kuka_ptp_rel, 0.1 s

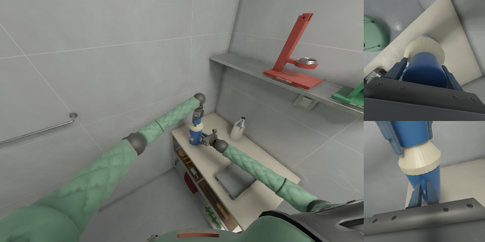R joints 2 44 -27 108 9 -20 -147, 742 -300 169, 87 34 -35, 36 -93 0, 15. L joints 58 -6 -65 63 48 -97 120, 817 -271 251, 0 0 -100, 87 -49 0, 84. Torso joints 930. Base. Camera 145 -23 915, 72 -14 -68, -19 -98 0

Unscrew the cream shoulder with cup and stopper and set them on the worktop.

R: PTP_REL {A1 0.03, A2 0.08, A3 0.01, A4 0.13, A5 0.06, A6 -0.11, A7 0.03}
R: GRIP(0.0)
L: PTP_REL {A1 1.33, A2 0.45, A3 -2.14, A4 -0.08, A5 2.41, A6 1.01, A7 -10.52}
SET_torso({t1 -1.4})
